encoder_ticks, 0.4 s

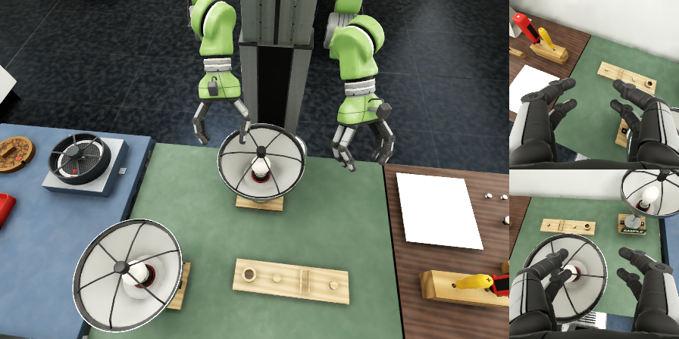R joints -21 -51 77 104 137 111 -115, 454 -91 345, 62 10 -78, 12 -99 -3, 74, tips 19 -45 147, 18 45 147, -18 45 147, -18 -45 147. L joints -4 -48 76 100 130 107 -105, 485 238 343, 63 23 -74, 35 -94 0, 54, tips 18 35 146, 18 -35 147, -18 -35 146, -18 35 147. Torso joints 812. Base. Camera 833 37 890, -48 -7 -88, -11 99 -2
1815,1464,2922,3228,3606,3310,745,74,19,-45,147,18,45,147,-18,45,147,-18,-45,147,2000,1499,2909,3188,3522,3269,858,54,18,35,146,18,-35,147,-18,-35,146,-18,35,147,812,0,0,2048

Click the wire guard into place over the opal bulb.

1955,1457,2910,3259,3542,3334,767,80,19,-48,147,18,48,147,-18,48,147,-18,-47,147,1999,1499,2914,3187,3518,3275,854,54,18,35,146,18,-35,147,-18,-35,146,-18,35,147,809,0,0,2048
